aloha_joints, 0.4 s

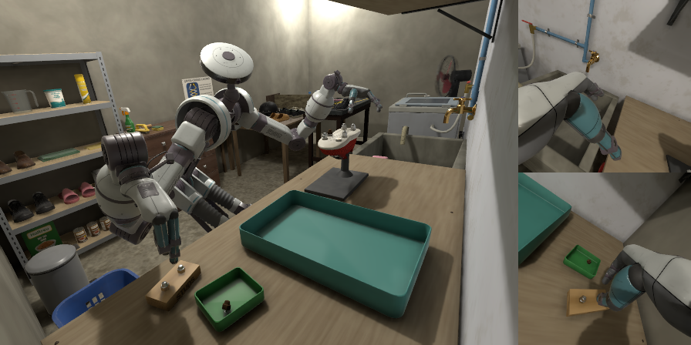R joints 8 45 83 115 52 -98 1, 301 -835 103, 5 -12 -99, 79 -61 11, 12, tips 21 36 153, 23 81 155, 9 54 93. L joints 81 33 -6 113 55 -88 61, 796 208 222, 19 -71 -68, -97 -23 -3, 119, tips 21 13 152, 30 -130 154, 6 -130 154. Torso joints 288. Camera 648 -1240 467, -27 89 -37, 96 25 -8
[1.406, 0.576, -0.113, 1.974, 0.960, -1.545, 1.070, 1.00, 0.021, 0.013, 0.152, 0.030, -0.130, 0.154, 0.006, -0.130, 0.154, 0.141, 0.790, 1.457, 2.013, 0.913, -1.717, 0.019, 0.10, 0.021, 0.036, 0.153, 0.023, 0.081, 0.155, 0.009, 0.054, 0.093, 0.288]

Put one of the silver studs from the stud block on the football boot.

[1.406, 0.576, -0.113, 1.974, 0.960, -1.545, 1.070, 1.00, 0.021, 0.013, 0.152, 0.030, -0.130, 0.154, 0.006, -0.130, 0.154, 0.147, 0.779, 1.486, 2.015, 0.914, -1.771, 0.089, 0.10, 0.021, 0.036, 0.153, 0.023, 0.081, 0.155, 0.009, 0.054, 0.093, 0.288]
